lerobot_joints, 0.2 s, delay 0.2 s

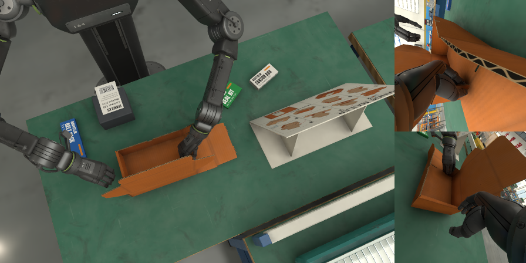R joints 47 50 -54 103 69 -58 -19, 527 -172 934, 12 -5 -99, 52 85 2, 43, tips 13 13 105, 17 69 105, 4 67 105, -10 67 102, -23 68 91. L joints 36 36 -56 85 70 -38 -73, 559 114 816, 54 0 -84, 0 100 0, 0, tips 12 -29 104, 17 -38 103, 3 -42 103, -10 -42 102, -23 -42 92. Torso joints 763. Base. Camera 801 36 1927, -28 12 -95, 38 93 0
{"right_j1.pos": 47.1, "right_j2.pos": 50.1, "right_j3.pos": -54.0, "right_j4.pos": 103.3, "right_j5.pos": 69.1, "right_j6.pos": -58.0, "right_j7.pos": -18.9, "right_grip.pos": 53, "right_thumb_x.pos": 12.5, "right_thumb_y.pos": 12.5, "right_thumb_z.pos": 104.6, "right_index_x.pos": 17.4, "right_index_y.pos": 69.2, "right_index_z.pos": 105.3, "right_middle_x.pos": 3.5, "right_middle_y.pos": 66.7, "right_middle_z.pos": 105.3, "right_ring_x.pos": -10.3, "right_ring_y.pos": 67.0, "right_ring_z.pos": 102.3, "right_little_x.pos": -23.0, "right_little_y.pos": 67.9, "right_little_z.pos": 91.5, "left_j1.pos": 36.3, "left_j2.pos": 36.4, "left_j3.pos": -55.9, "left_j4.pos": 85.3, "left_j5.pos": 69.7, "left_j6.pos": -38.3, "left_j7.pos": -73.4, "left_grip.pos": 0, "left_thumb_x.pos": 11.6, "left_thumb_y.pos": -28.6, "left_thumb_z.pos": 104.2, "left_index_x.pos": 17.4, "left_index_y.pos": -38.0, "left_index_z.pos": 103.3, "left_middle_x.pos": 3.5, "left_middle_y.pos": -41.9, "left_middle_z.pos": 103.5, "left_ring_x.pos": -10.0, "left_ring_y.pos": -42.0, "left_ring_z.pos": 102.2, "left_little_x.pos": -23.1, "left_little_y.pos": -42.0, "left_little_z.pos": 92.3, "t1.pos": 763.1, "forward.pos": 0.0, "left.pos": 0.0, "turn_left.pos": 0.0}

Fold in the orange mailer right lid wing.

{"right_j1.pos": 46.4, "right_j2.pos": 54.0, "right_j3.pos": -48.8, "right_j4.pos": 97.6, "right_j5.pos": 81.3, "right_j6.pos": -60.7, "right_j7.pos": -11.1, "right_grip.pos": 61, "right_thumb_x.pos": 12.5, "right_thumb_y.pos": 8.5, "right_thumb_z.pos": 104.6, "right_index_x.pos": 17.4, "right_index_y.pos": 70.7, "right_index_z.pos": 105.1, "right_middle_x.pos": 3.5, "right_middle_y.pos": 69.9, "right_middle_z.pos": 105.1, "right_ring_x.pos": -10.4, "right_ring_y.pos": 70.4, "right_ring_z.pos": 101.9, "right_little_x.pos": -23.0, "right_little_y.pos": 72.9, "right_little_z.pos": 91.5, "left_j1.pos": 36.2, "left_j2.pos": 35.3, "left_j3.pos": -56.3, "left_j4.pos": 82.2, "left_j5.pos": 71.4, "left_j6.pos": -37.7, "left_j7.pos": -76.3, "left_grip.pos": 0, "left_thumb_x.pos": 14.6, "left_thumb_y.pos": -45.6, "left_thumb_z.pos": 98.2, "left_index_x.pos": 17.2, "left_index_y.pos": -34.8, "left_index_z.pos": 102.0, "left_middle_x.pos": 3.6, "left_middle_y.pos": -41.2, "left_middle_z.pos": 103.2, "left_ring_x.pos": -9.8, "left_ring_y.pos": -40.7, "left_ring_z.pos": 101.7, "left_little_x.pos": -23.0, "left_little_y.pos": -41.1, "left_little_z.pos": 92.0, "t1.pos": 761.9, "forward.pos": 0.0, "left.pos": 0.1, "turn_left.pos": 0.0}
